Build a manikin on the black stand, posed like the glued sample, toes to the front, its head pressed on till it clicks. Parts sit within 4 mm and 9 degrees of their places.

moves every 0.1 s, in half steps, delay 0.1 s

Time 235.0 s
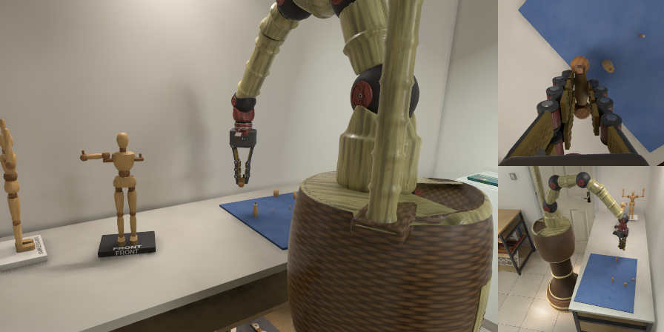C513 R494589578500600502599500483015e531449508

R428442429498538501500
R427442432498538501500
R427442432500538500500
R427442432498538501500
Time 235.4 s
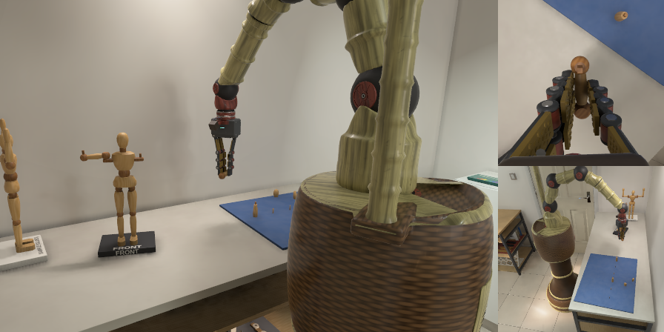C513 R480578564500600502591500458015e526441498

R426442430498538501500
R426442430498538501500
R427440432500538500500
R427442432500538500500
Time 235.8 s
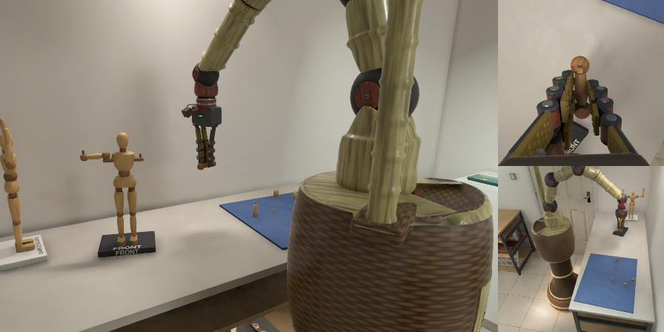C513 R465567550501600501577501436015e522435488

R427442432501538502500
R427442432499538503500
R427442432498538501500
R429444431498538501500
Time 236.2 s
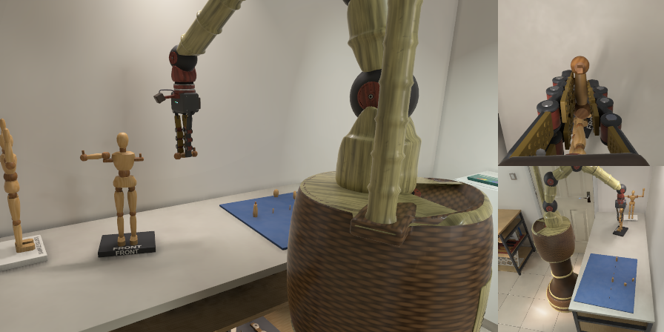C513 R450556537500600502557501418015e519430479

R431444434500536500500
R434448437498534501500
R447462448498528501500
R461480464499520503500
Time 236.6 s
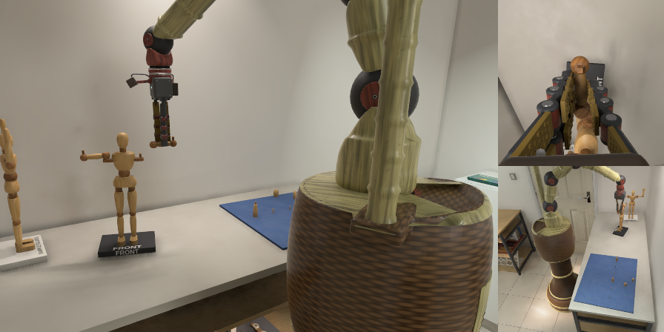C513 R436546523501600502535501406015e514428472

R482496482501512502500
R495502494
R502502499498502501500
hold
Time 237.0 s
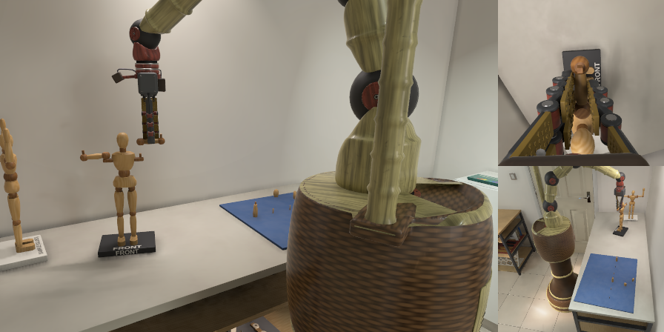C513 R430544518501600502525501403015e512428470

hold
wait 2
R505496502
R506496504
hold
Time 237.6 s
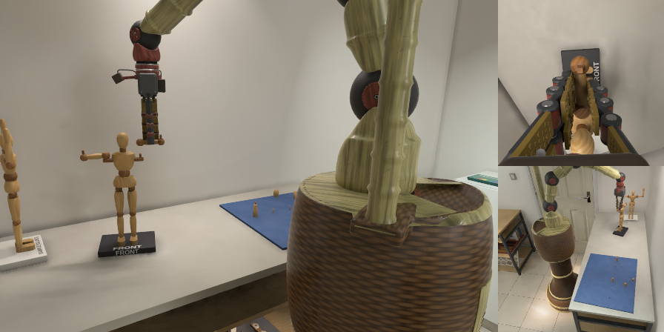C513 R430544518501600501525501403015e512428471

hold
hold
R500506500
R497516499498500501500
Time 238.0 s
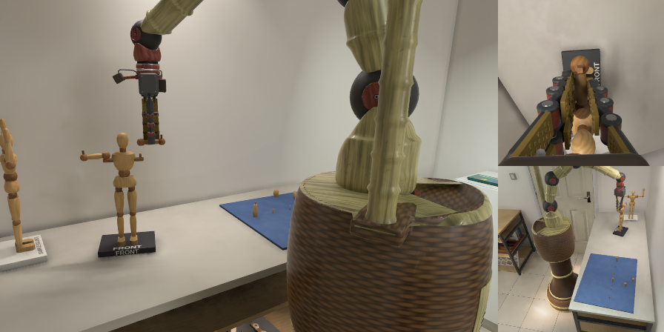C513 R430544518500600501525501403015e512428471

R500520500
R501514502
R503510501
R504508500
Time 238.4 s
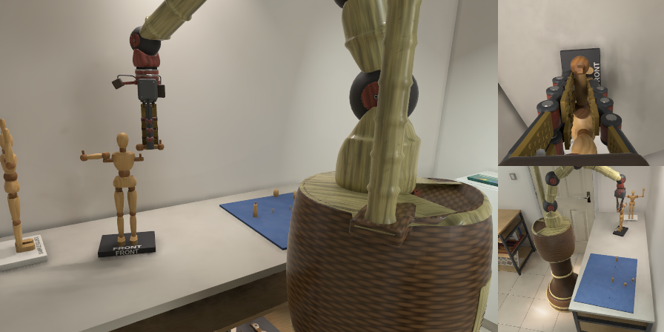C513 R429549518500600500525500403015e511430472

R504506500
R504504500
R503504501
R503504501
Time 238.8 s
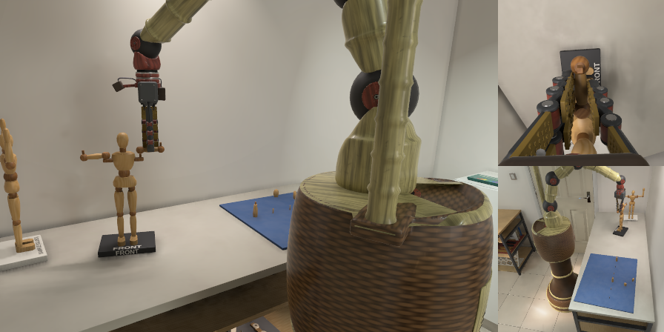C513 R429550518500600500525500403015e510430472

R503504501
R504504500
R504508500
R504508500
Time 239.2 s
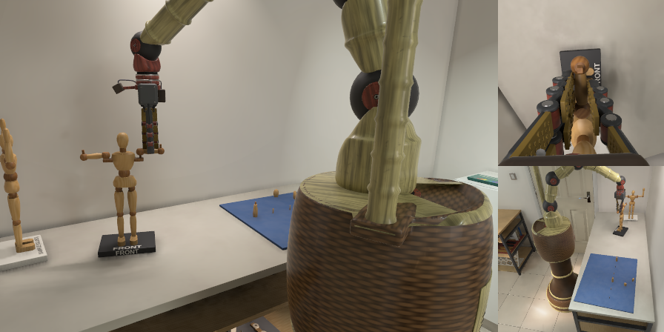C513 R429552518500600500525500403015e510431472

R503506501
R503502501
hold
hold
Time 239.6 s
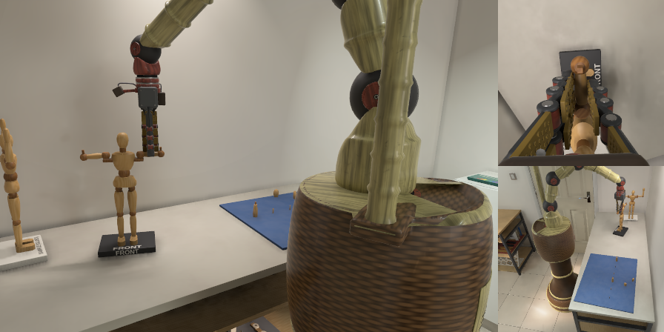C513 R429554518500600500525500403015e509432473

hold
R504496500500500500519
hold
hold
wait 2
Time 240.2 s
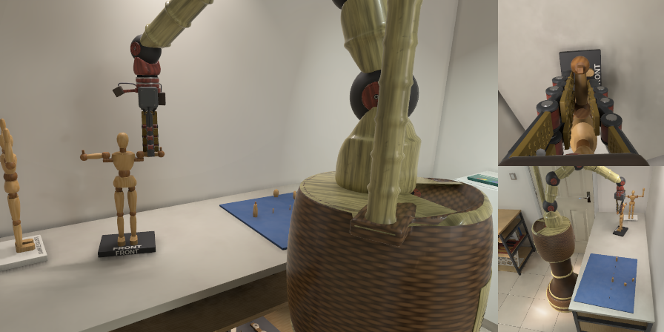C513 R430554518500600500525500403021e509432473

hold
hold
hold
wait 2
R522482504
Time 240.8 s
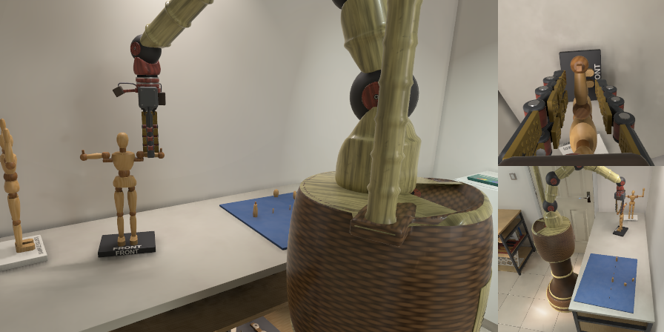C513 R430554518500600500525500403035e509432473

R544470511
R575476525501494502500
R596500534500488500500
R600526546500478500500
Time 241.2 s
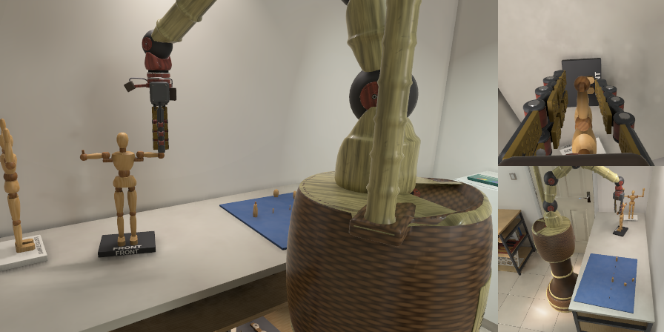C513 R439550521500600501527501404035e515428472

R585540553500468500496
R574548557499462498500
R569548557499460498500
R568548555500460500500
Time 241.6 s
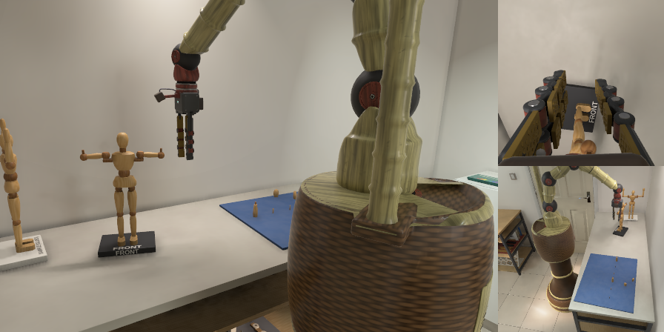C513 R456559532500600500548500412035e521427477

R570546554503462501500
R572548553502462499500
R570548554502460499500
R568548555500460500500
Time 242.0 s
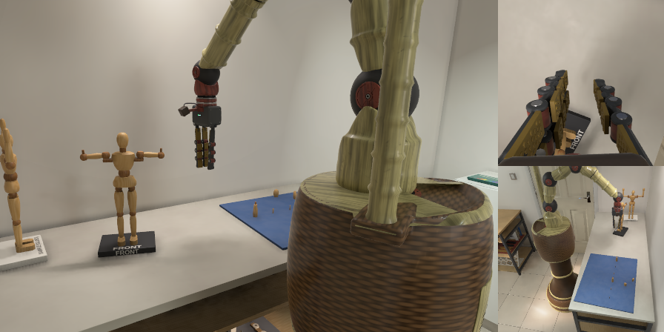C513 R471570545500600500572500431031e525432486

R566548556501460502500
R567548553502460499500
R567548553503460501500
R567546553503462501500
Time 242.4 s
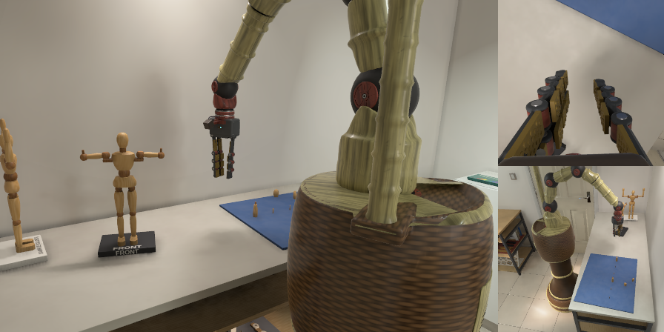C513 R482579555500600500587500450031e527436493

R567546553502462499500
R567546553502460499500
R566548554502460499500
R566550552502462499500
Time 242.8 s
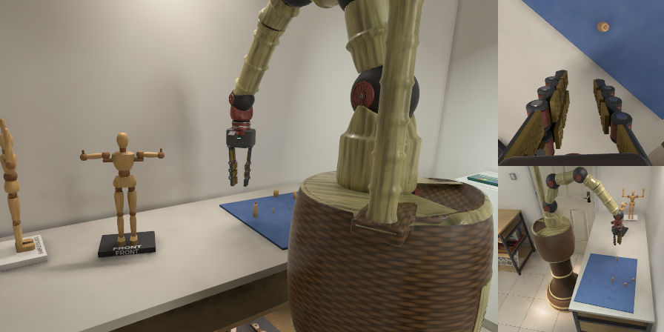C513 R496590567499600500597501475031e531443503

R563548549503464501500
R550542537503470501500
R533532526502480499500
R517522512502490499500
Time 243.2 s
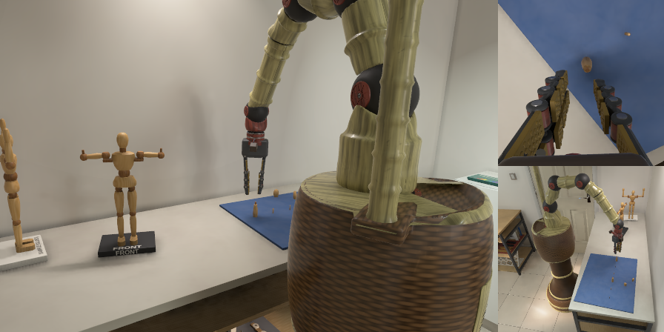C513 R507599576499600500600501498031e536451512

R506512504502496499500
hold
hold
hold
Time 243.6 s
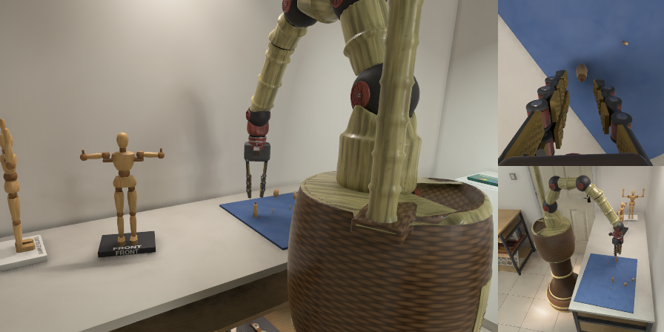C513 R508602578499600500600501501031e536453514

R501498497
hold
hold
hold
R497496495
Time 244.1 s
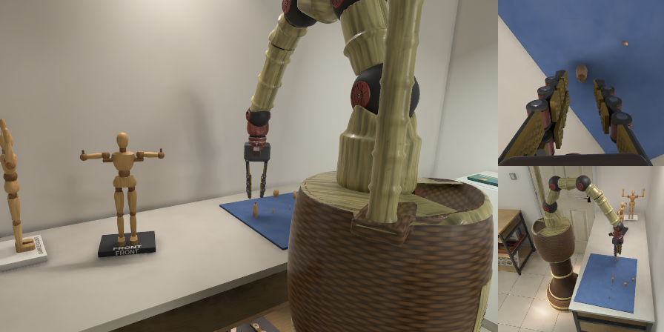C513 R508602578500600501600500501031e536454514

hold
R499496494
hold
hold
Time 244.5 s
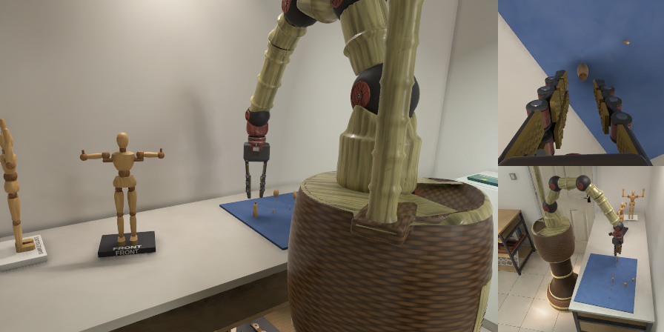C513 R508602577500600501600500501031e536453514

hold
R502516499
R504538500
R506556499
R503556501
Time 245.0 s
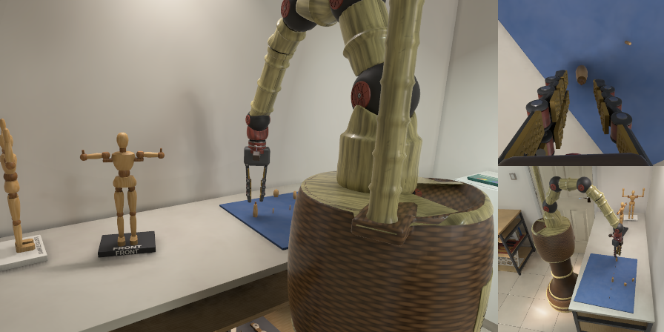C513 R509609577500600500600500501031e535458517

R499550498
R500540496502500499470
R501522497
R501512497
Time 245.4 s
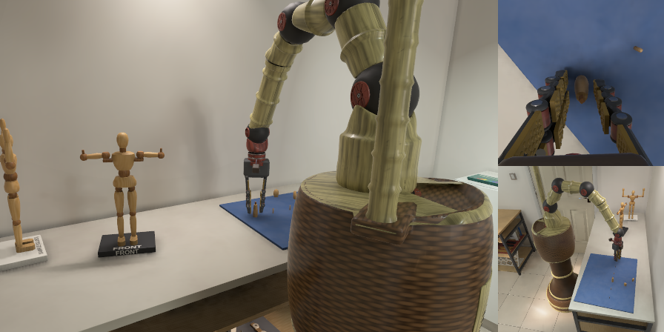C513 R509618578500600500600500501031e534465519

hold
hold
hold
hold
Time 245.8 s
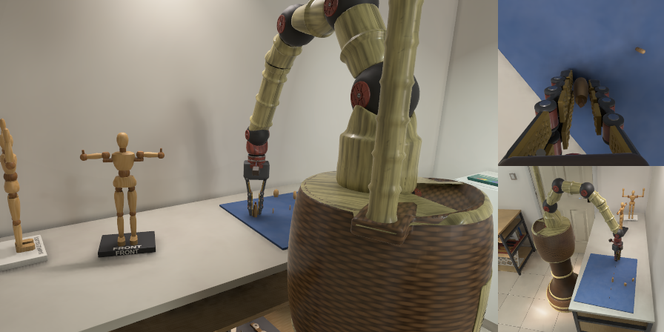C513 R509619578500600501600500501017e534465520

hold
hold
hold
R501478497
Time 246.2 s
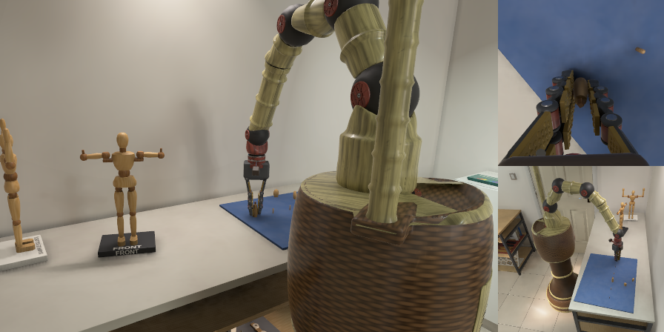C513 R509619578500600501600500501016e534465520

R498458496
R480438497501494502500
R457434495500488500500
R428436494499484498500
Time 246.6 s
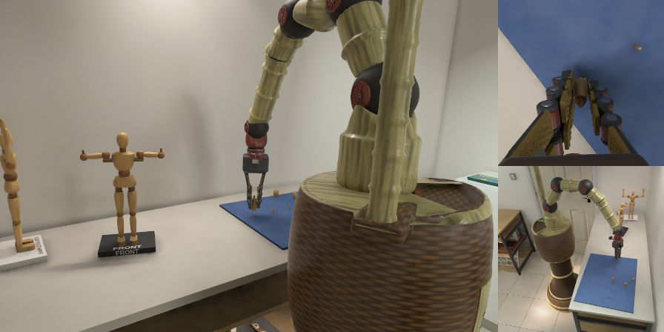C513 R506611577499600501600501503016e534461517

R409444492497480499500
R398448493497476499500
R397450492498476501500
R399448491500476500500
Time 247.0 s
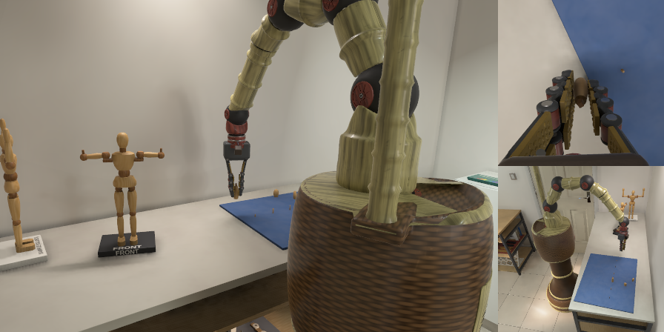C513 R488600576501600500598499518016e527456513

R399446491500476500500
R398446493500476500500
R397448492500476500500
R400450488498476501500
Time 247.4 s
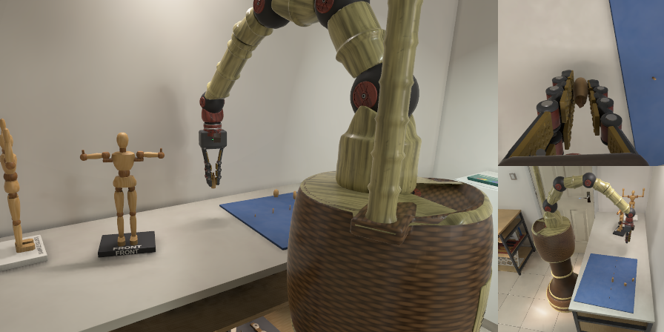C513 R467591575501600500594499534016e517455509

R401446485498476501500
R401446478500476500500
R402444471500474500500
R405444463499474498500
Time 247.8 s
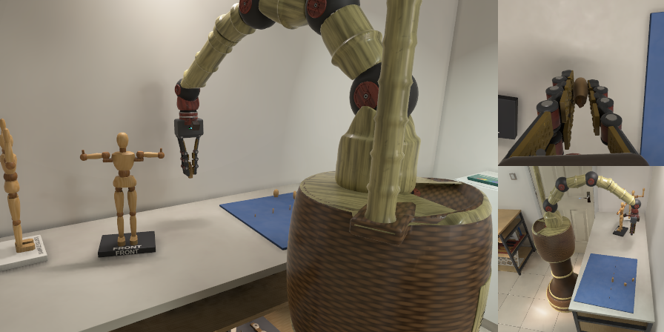C513 R447581572502600500587498549016e508456506

R409444457499474498500
R412444450500474500500
R417446443500474500500
R423444436500476500500
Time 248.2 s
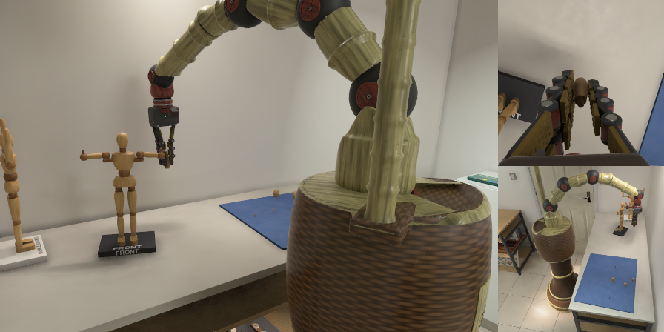C513 R429570563503600500576497564016e500456500

R427444432499476498500
R433446424499474498500
R435448421500474500500
R440450416498476501500
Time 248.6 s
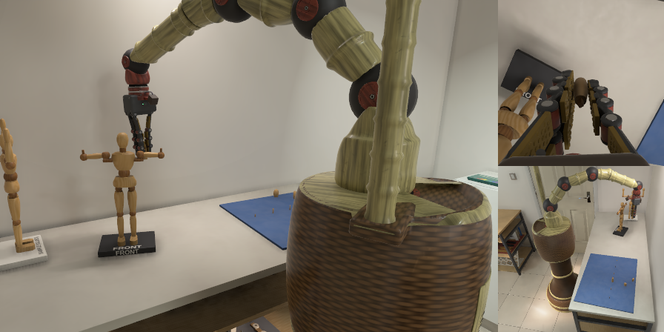C513 R414560548504600501564496577016e493454492

R444448416497476499500
R444446416499476498500
R444448416499476498500
R444450416500478500500
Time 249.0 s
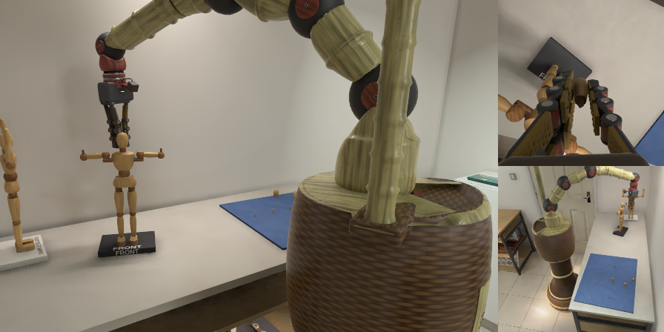C513 R400549529505600502548496588016e487451481

R446450415500476500500
R449452416499476498500
R449452422499478498500
R459468438497482499500
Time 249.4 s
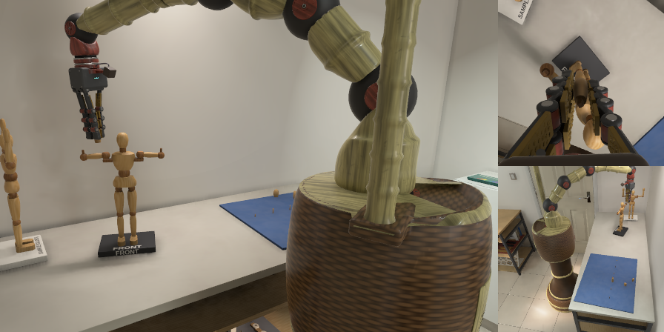C513 R389540512506600503533495594016e482451472

R471482456498488501500
R488498477498492501500
R499502489
R504504496
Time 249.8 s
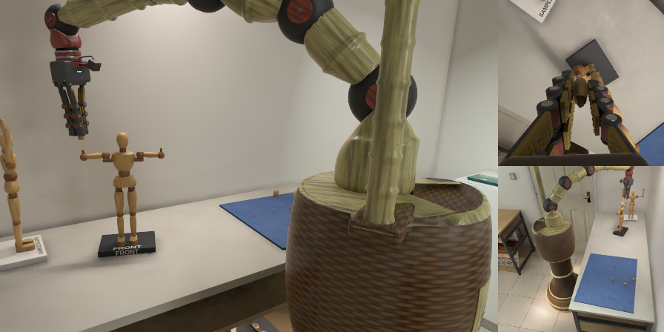C513 R384538506506600503527496596016e480452470

hold
hold
hold
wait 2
R506496504
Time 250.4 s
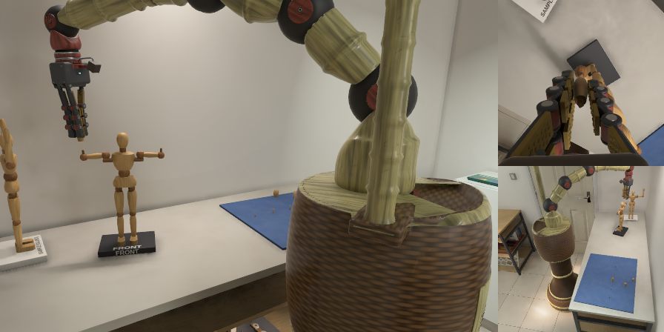C513 R384539505506600503527496596016e480453469

R509496504
R509496504
Re492528502
hold
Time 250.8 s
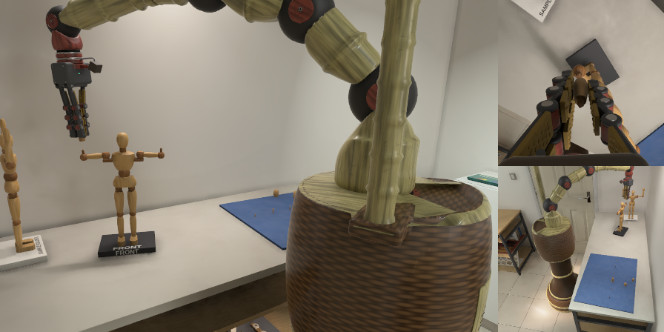C513 R385539506506600503527496596016e480452470

hold
hold
R502506499
R501514497499502503500
R502520499
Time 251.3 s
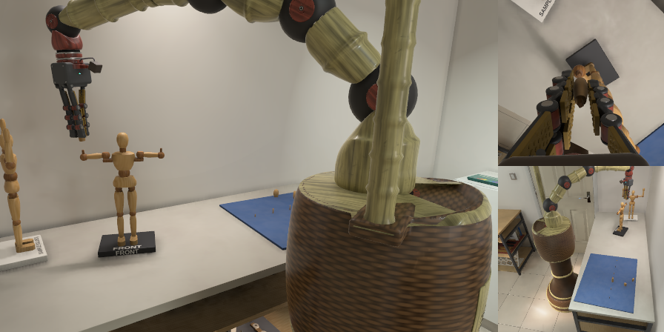C513 R385539506506600503527496596016e480453470

R503514501
R504510500
R504506500
R506506499
